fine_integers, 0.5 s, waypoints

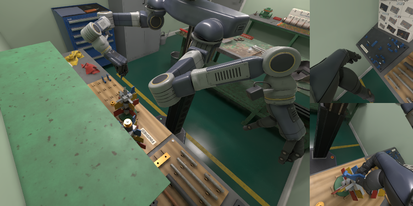R 387 -29 306, -1 2 -100, -75 66 2, 0, tips 15 38 124, 24 52 126, 6 54 125, -10 42 56, -22 42 51. L 179 620 423, 0 0 -100, 2 -100 0, 96, tips 15 12 123, 21 -106 124, 4 -106 125, -13 -107 122, -28 -104 102. Base. Camera 584 617 791, -38 -56 -74, -86 50 7
38708,-2897,30638,-12994,28544,378,9,1493,3783,12404,2417,5197,12622,585,5387,12485,-1048,4246,5593,-2202,4171,5103,17914,61995,42334,31406,321,-56,9600,1506,1198,12309,2108,-10566,12424,400,-10619,12530,-1253,-10691,12154,-2813,-10438,10222,0,0,0

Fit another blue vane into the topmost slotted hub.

36638,7761,27813,-21050,23139,709,0,1704,5244,11865,2133,4362,12205,550,4792,12194,-1070,4269,5572,-2158,4172,5093,17901,62060,42264,31404,319,-53,9600,1506,1198,12309,2108,-10564,12424,400,-10618,12530,-1253,-10691,12154,-2813,-10437,10222,8,4,0
